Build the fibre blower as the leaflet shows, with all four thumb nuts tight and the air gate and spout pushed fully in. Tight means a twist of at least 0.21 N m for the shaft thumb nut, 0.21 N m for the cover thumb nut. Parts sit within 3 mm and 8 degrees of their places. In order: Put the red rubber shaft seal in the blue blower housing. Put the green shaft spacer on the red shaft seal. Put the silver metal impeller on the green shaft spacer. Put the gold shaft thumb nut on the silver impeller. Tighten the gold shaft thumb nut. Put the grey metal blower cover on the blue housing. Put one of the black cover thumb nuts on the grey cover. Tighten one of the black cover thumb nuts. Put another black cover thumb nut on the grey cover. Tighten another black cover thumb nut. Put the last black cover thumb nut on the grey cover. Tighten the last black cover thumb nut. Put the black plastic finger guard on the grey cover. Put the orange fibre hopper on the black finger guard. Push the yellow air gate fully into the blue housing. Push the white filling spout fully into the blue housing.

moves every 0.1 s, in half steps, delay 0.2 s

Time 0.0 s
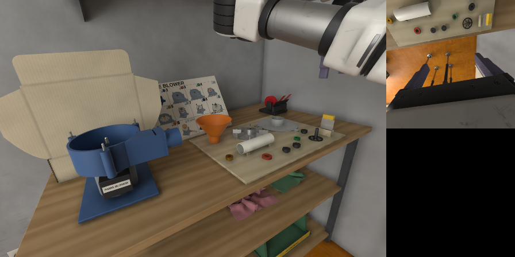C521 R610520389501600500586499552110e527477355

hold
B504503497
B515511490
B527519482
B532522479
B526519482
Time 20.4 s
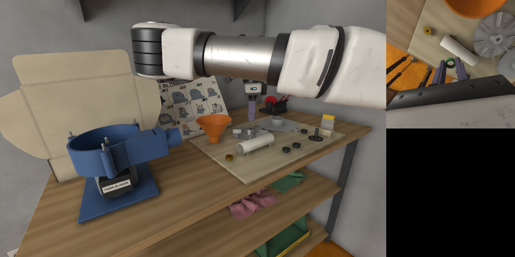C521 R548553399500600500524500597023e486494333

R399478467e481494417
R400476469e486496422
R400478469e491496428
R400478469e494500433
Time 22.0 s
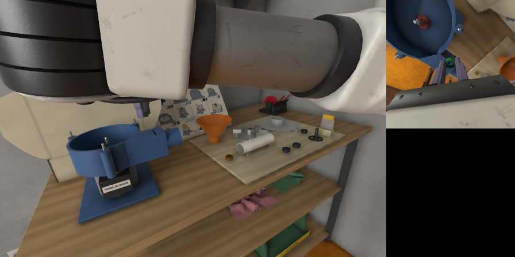C521 R460534371500600500524500597023e480492284

R417524476e498510505
R438544481
R465546489
R490534498
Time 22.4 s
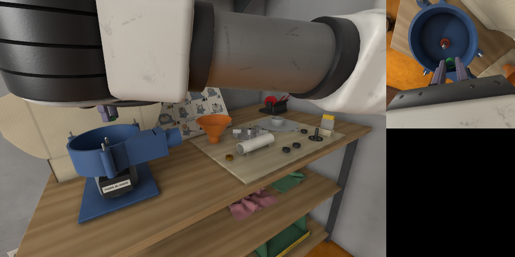C521 R440534364501600500524500597023e480493285

R500518500
hold
hold
R501500502
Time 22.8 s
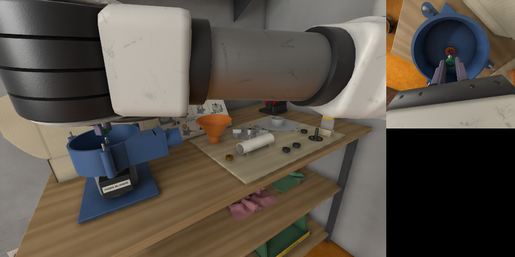C521 R435542363500600500524500597023e479497285

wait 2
R500510500
R498520501
R498530501
R500536500
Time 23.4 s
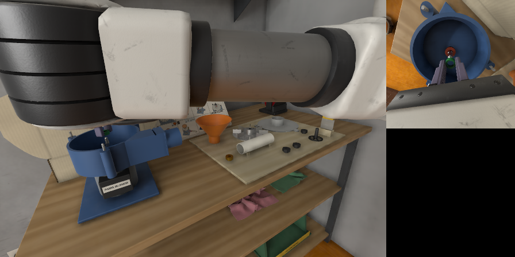C521 R436543363500600500524500597023e479498285

R500540500e501514493
R500540500
R500538500
R500538500
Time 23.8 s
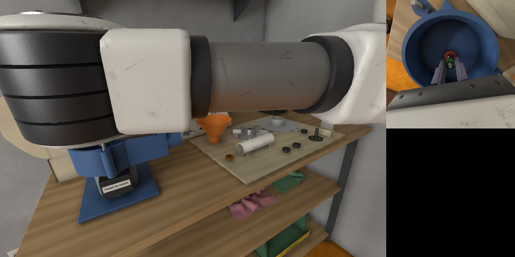C521 R435551363500600500524500597023e479501284

R500526500
R501514502
R501506502
hold
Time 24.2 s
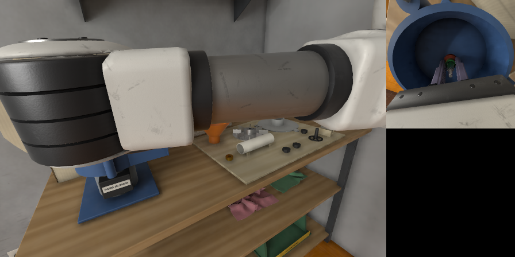C521 R435558363500600500524500597023e479505284

hold
hold
R500500500500500500515
hold
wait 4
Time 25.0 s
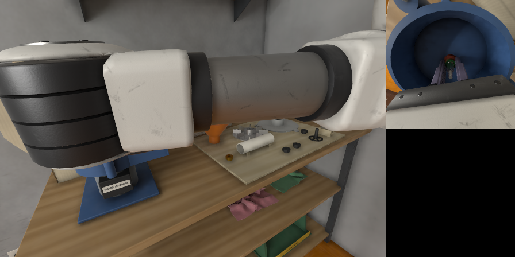C521 R435558363500600500524500597023e479505284

R500500500
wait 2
R500488500
R500472500
R500450500
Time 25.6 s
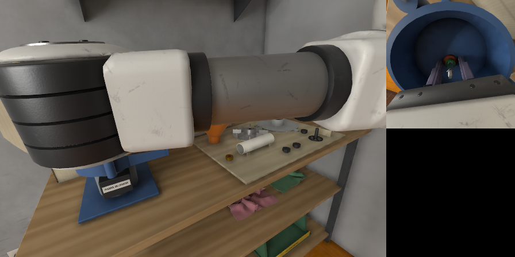C521 R435558363500600500524500597038e479505284

R503434501500500500508e501462506
R507424505e505454504
R519422510
R546440528
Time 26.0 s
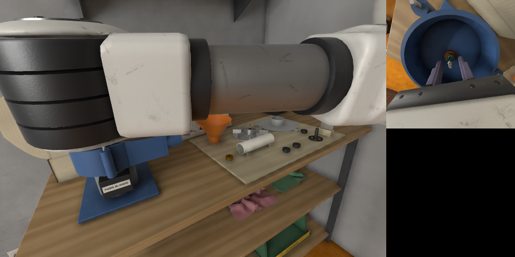C521 R435548363500600500524500597038e479500285

R572462546
R587484554e500486521
R590498555e500490521
R591506554e498498526
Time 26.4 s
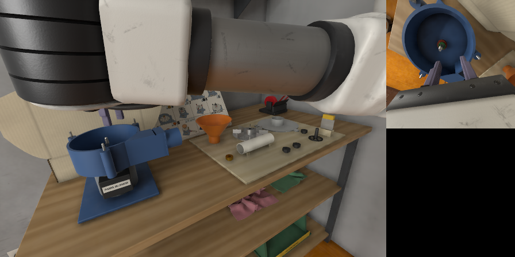C521 R445535369500600500524500597046e480494287

R590510555e497504533
R591512556e498502539
R591514556e499502546
R590514555e501498549
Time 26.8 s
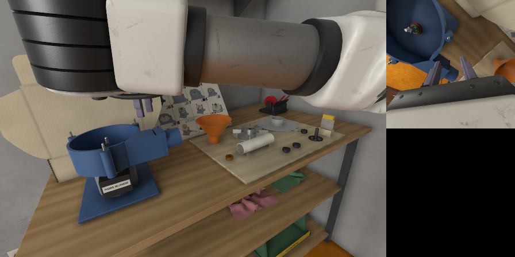C521 R465536381500600500524500597046e479493293

R590514555
R590512555
R591512556e507498562
R591514556
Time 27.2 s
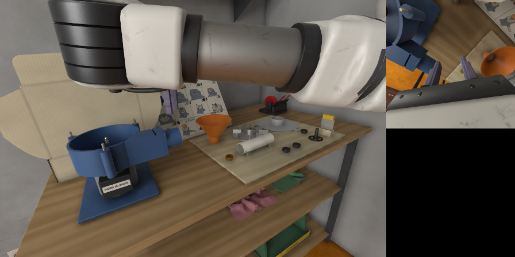C521 R484539393500600500524500597046e480493304

R590514555
R590514555
R590512555e522496572
R591512556
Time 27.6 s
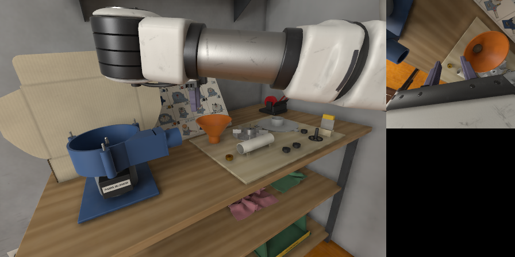C521 R504542405500600500524500597046e482493318

R591512556
R590514555
R590514555e540502576
R590516555e546498575
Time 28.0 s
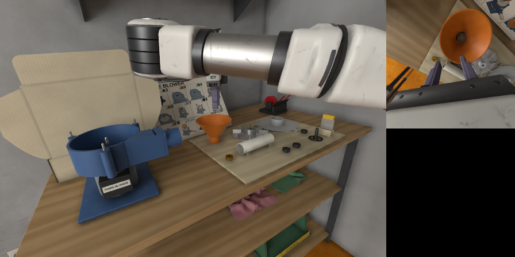C521 R524544417500600500524500597046e487494335

R590520555e551504575
R586532552e551518571
R581544550e553522567
R571562544e547530555
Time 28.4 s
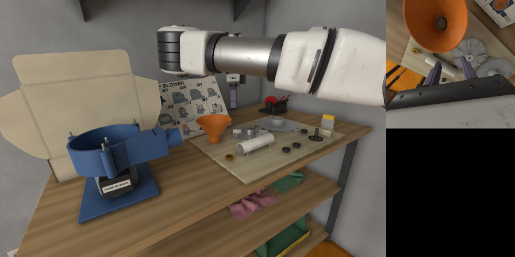C521 R544548429500600500524500597046e497494351

R560574536e543538547
R543582525e530540532
R526582516
R511562508
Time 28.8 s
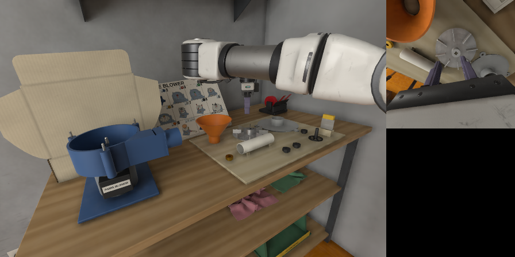C521 R559561439500600500524500597046e508501364

R504538503
R500518500
hold
hold
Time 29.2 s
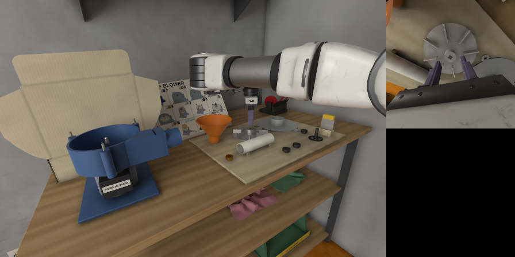C521 R563574441500600500524500597046e511508367

hold
R497508499
R497520499
R500534500
R500542500
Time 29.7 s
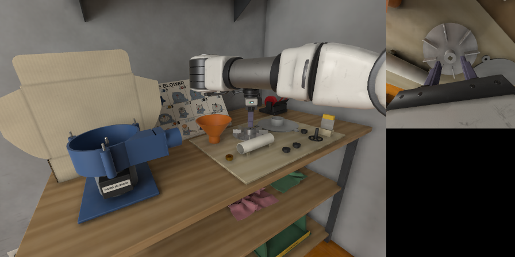C521 R563576441500600500524500597046e511509367

R500538500e504512503
R500526500
R500512500
hold
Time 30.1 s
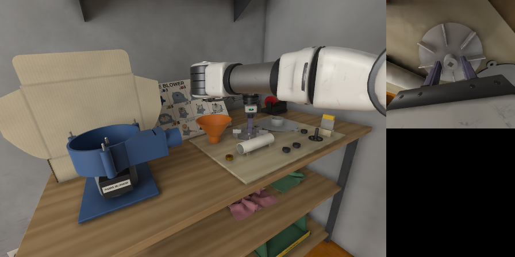C521 R563584441500600500524500597046e511513367

hold
R500498500500500500460
R500498500500500500460
R500500500500500500460
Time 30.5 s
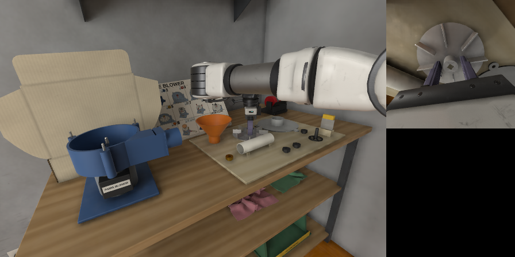C521 R563585441500600500524500597046e511513367

hold
R500500500500500500463
hold
hold
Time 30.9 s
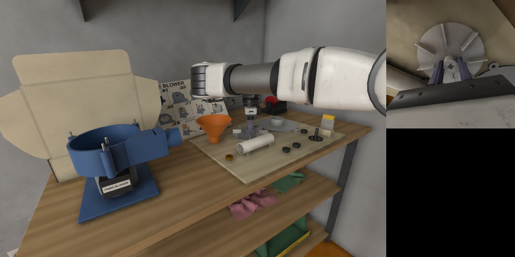C521 R563585441500600500524500597032e511513367

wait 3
R500488500
R500470500
R497442499
R496416497
R490400494e492444493
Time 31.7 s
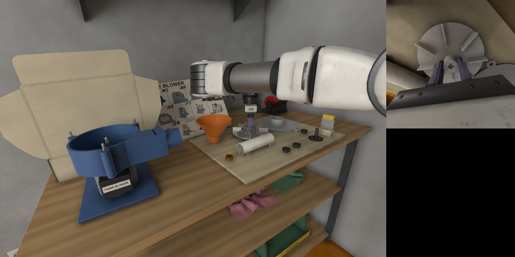C521 R562581441500600500524500597031e511512367

R484396490e489438488
R474396484500502500500
R464402478
R450412470
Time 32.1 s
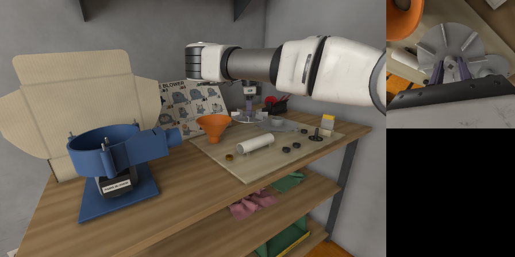C521 R560560439500600500524500597031e509501365

R439422462e465458455
R428438457498502501500e460464444
R420454451e455476436
R413470446e451490428
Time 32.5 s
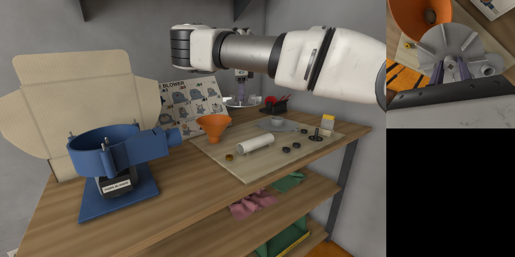C521 R548542432500600500525500597031e502492357

R410480445e453498428
R409488444e457502426
R409490444500502500500e462500423
R409490444e466502423
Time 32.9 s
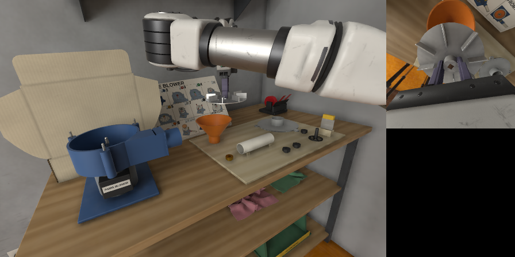C521 R529536420500600500526500597031e492489342

R409488444e472500425
R409488444e476500424
R409490444e481502429
R409490446500502500500e485500433
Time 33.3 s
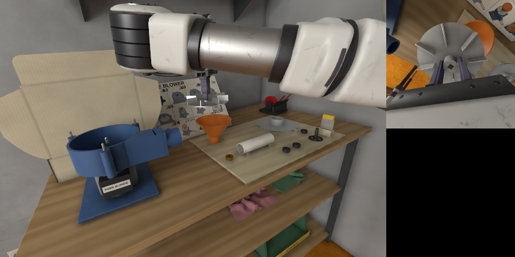C521 R509534408500600500527500596031e484490325

R409488446
R409488444
R409490444e498484440
R410490445e503468442
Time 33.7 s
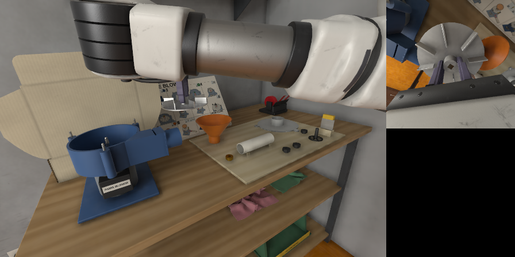C521 R489532396500600501528499596031e481491309

R409488444498502501500e504478451
R409488444e502494456
R409490444e500504462
R410492445500500500500e501502468
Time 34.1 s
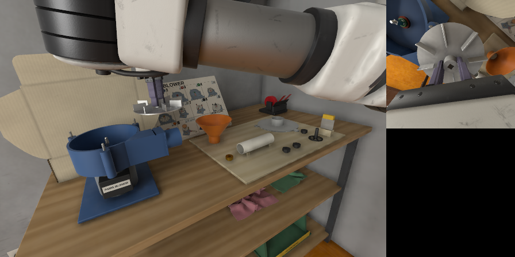C521 R470530384500600500529500596031e480487297

R409496444e501502472
R409502444e501504477
R414512448500502500500e500512482
R428532457e499518485
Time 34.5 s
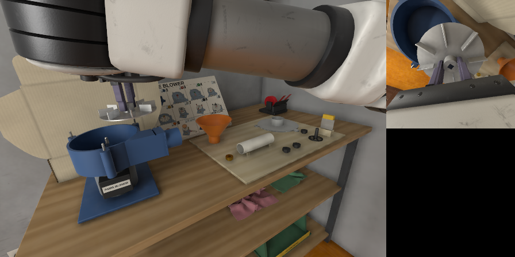C521 R450529372500600500529500596031e481488289

R448550469
R471548484
R491532496
R500516500
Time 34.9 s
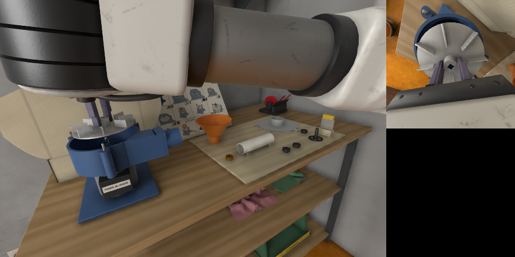C521 R436537363501600500530500595031e480492286

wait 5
R502498499
hold
hold
hold
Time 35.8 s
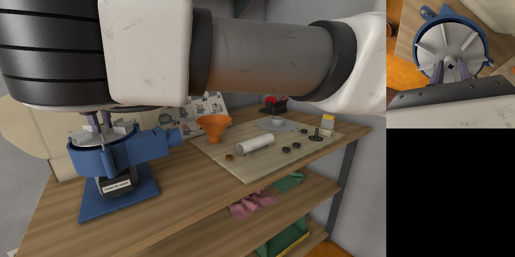C521 R435540363500600500530500595031e480495285

R500500500
R500502500
R500506500
R500508500
R500508500
R500508500
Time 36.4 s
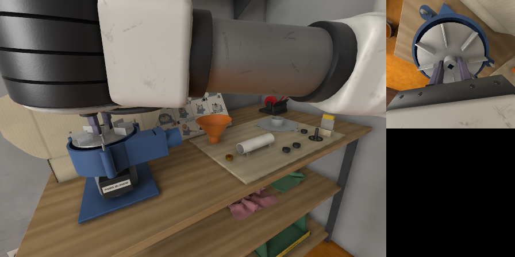C521 R435541363500600500530500595031e480495285

R500516500
R500522500
R500526500
R500528500e500510496
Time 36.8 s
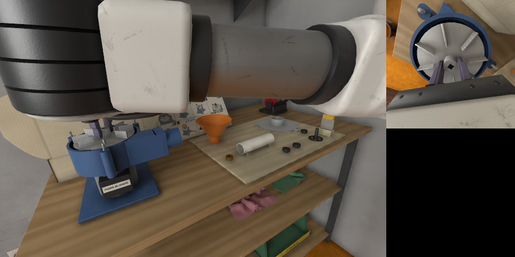C521 R435544363500600500530500595031e480497285

R502528499e501512493
R500528500e499512498
R500522500e498510501
R500512500e501504497
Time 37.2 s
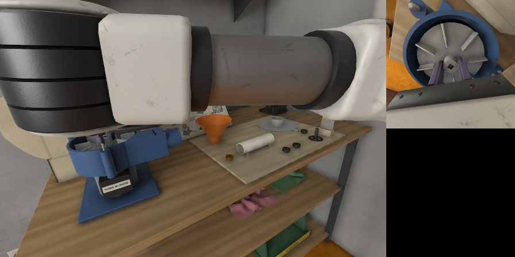C521 R435550363500600500530500596031e479500284

R500504500
R500500500
hold
hold
